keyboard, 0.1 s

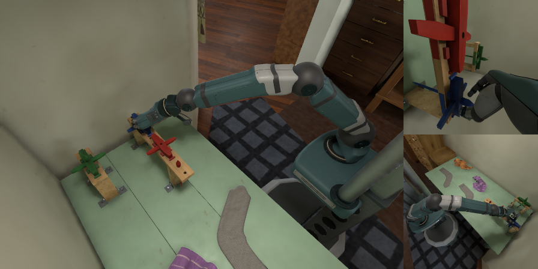R -237 644 586, -56 59 58, -72 0 -69, 17, tips 15 24 125, 15 69 126, 7 43 68. Base. Camera 854, 0 78 62, 100 0 0

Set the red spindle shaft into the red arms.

> r9 s1 z7
